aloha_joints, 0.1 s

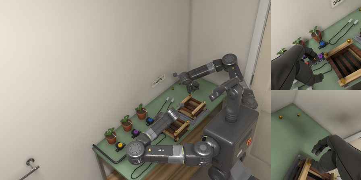R joints 114 44 -122 101 81 -101 143, 465 -326 116, 1 0 -100, 0 -100 0, 17, tips 15 32 123, 23 64 125, 7 65 125, -10 40 66, -21 39 60. L joints 93 44 -82 136 61 -86 92, 375 83 163, -1 -17 -98, -100 5 0, 40, tips 15 -19 125, 24 -74 125, 7 -74 125, -10 -41 66, -21 -39 59. Torso joints 311. Base. Camera -375 939 1391, 59 -51 -63, -71 -70 -10
[1.624, 0.769, -1.431, 2.373, 1.056, -1.504, 1.612, 0.42, 0.015, -0.019, 0.125, 0.024, -0.074, 0.125, 0.007, -0.074, 0.125, -0.010, -0.041, 0.066, -0.021, -0.039, 0.059, 1.996, 0.761, -2.121, 1.769, 1.407, -1.765, 2.488, 0.18, 0.015, 0.032, 0.123, 0.023, 0.064, 0.125, 0.007, 0.065, 0.125, -0.010, 0.040, 0.066, -0.021, 0.039, 0.060, 0.311, 0.000, 0.000, 0.000]

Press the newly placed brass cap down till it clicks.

[1.627, 0.765, -1.430, 2.368, 1.059, -1.505, 1.610, 0.41, 0.015, -0.019, 0.125, 0.024, -0.074, 0.125, 0.007, -0.074, 0.125, -0.010, -0.041, 0.066, -0.021, -0.040, 0.059, 1.970, 0.755, -2.134, 1.765, 1.395, -1.750, 2.497, 0.21, 0.015, 0.029, 0.125, 0.023, 0.064, 0.125, 0.007, 0.065, 0.125, -0.010, 0.040, 0.066, -0.021, 0.039, 0.060, 0.311, 0.000, 0.000, 0.000]
